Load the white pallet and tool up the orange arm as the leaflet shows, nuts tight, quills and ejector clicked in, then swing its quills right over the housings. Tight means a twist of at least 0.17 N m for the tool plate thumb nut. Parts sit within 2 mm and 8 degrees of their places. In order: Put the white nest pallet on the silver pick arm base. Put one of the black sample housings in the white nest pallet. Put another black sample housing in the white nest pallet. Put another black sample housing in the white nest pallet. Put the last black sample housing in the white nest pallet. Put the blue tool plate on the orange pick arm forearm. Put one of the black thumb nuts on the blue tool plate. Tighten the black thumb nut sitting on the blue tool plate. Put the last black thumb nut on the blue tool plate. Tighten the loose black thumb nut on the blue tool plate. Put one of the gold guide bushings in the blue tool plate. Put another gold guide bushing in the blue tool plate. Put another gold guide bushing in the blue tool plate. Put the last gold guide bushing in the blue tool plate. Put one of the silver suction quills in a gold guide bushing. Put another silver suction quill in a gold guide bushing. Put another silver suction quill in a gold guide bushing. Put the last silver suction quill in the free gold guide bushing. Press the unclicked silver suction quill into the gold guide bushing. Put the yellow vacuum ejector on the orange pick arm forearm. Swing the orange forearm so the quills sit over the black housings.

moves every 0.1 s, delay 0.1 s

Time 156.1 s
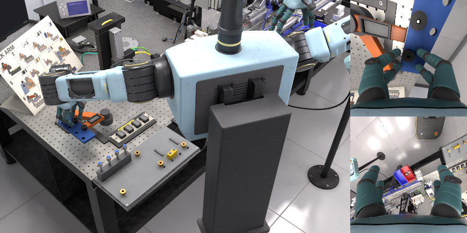C542 R602672554500600500405500470112t519434631i519566631m481566631r481434631e653628498 L398768546500600500458500409030t519523631i519477631m481477631r481523631e416678480

Lt500491500i500506500m500509500r500492500
Lt500498499i500505498m500504499r500496498
Lt500495497i500512494m500507496r500493496
Lt500492496i500518492m500511494r500488494
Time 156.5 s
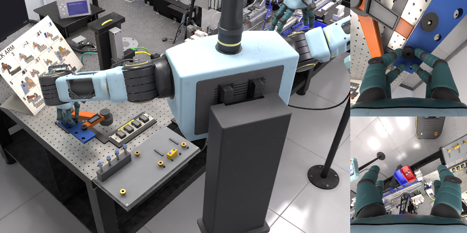C542 R602672554500600500405500470112t519434631i519566631m481566631r481434631e653628498 L397768545500600500480500402020t519518631i519482632m481486630r481514630e416678479

L500500500500502500500r500490495
L500499501500514500500t500489496i500518493m500508497r500492497
L502499503500530500500
L504499506500550500500
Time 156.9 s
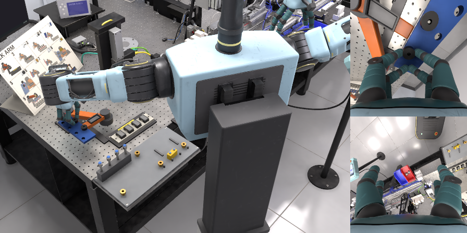C542 R602672554500600500405500470112t519434631i519566631m481566631r481434631e653628498 L397768546500600500476500403018t519518630i519483631m481493627r481506627e416679480

L506499507500564500500
L508499507500573500500
L510499506500577500500
L512499504500578500500
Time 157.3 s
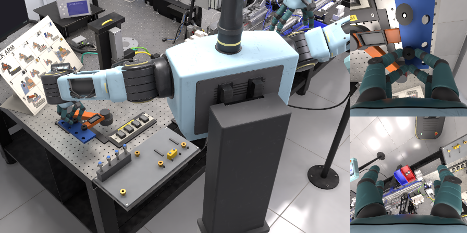C542 R602672554500600500405500470112t519434631i519566631m481566631r481434631e653628498 L399768548500600500417500444018t519517630i519483631m481493627r481506627e417679482

L512499501500579500500e500496502
L512499498500579500500
L512499496500579500500
L511499493500578499500
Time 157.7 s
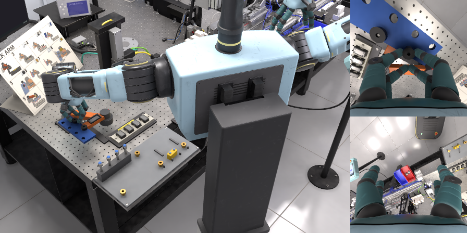C542 R602672554500600500405500470112t519434631i519566631m481566631r481434631e653628498 L403768549500600500404500528018t519517630i519483631m481493627r481506627e417678482

L510499491500578499500
L508499489500578499500
L505499488500579500500
L503499487500579500500
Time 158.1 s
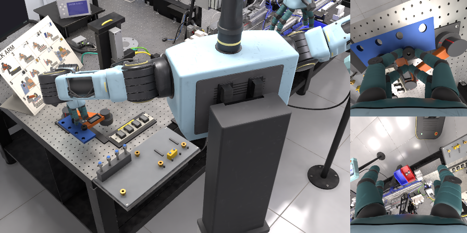C542 R602672554500600500405500470112t519434631i519566631m481566631r481434631e653628498 L405768546500600500460500592018t519517630i519483631m481493627r481506627e416677480

L500499487500579500500
L497499487500578500500
L495499488500577500500
L494499490500569500500
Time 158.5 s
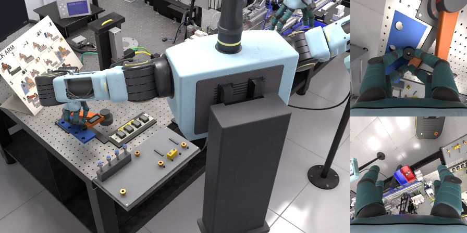C542 R602672554500600500405500470112t519434631i519566631m481566631r481434631e653628498 L405768542500600500545500589018t519517630i519483631m481493627r481506627e415676476

L494499493500557500500e498495498
L496499495500537500500
L498499497500520500500
hold
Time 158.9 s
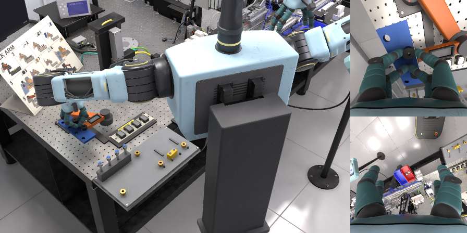C542 R601672554500600500405500470112t519434631i519566631m481566631r481434631e653628498 L403768541500600500588500548018t519517630i519483631m481493627r481506627e414675475

hold
hold
hold
L498499498500518500500t499484494i501526488m500513494r500487493
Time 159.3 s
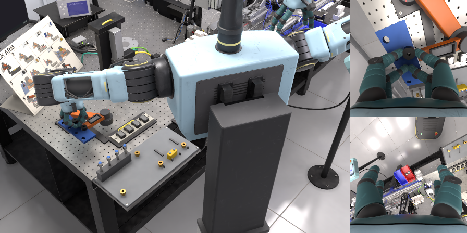C542 R602672554500600500405500470112t519434631i519566631m481566631r481434631e653628498 L403768540500600500590500545018t519517630i519483631m481493627r481506627e414675475

L495499498500534500500t499479490i501534481m500520488r500479487
L495499498500533500500t499478490i501534480m500521487
L497499498500521500500t499477490i501535480r500479487
hold
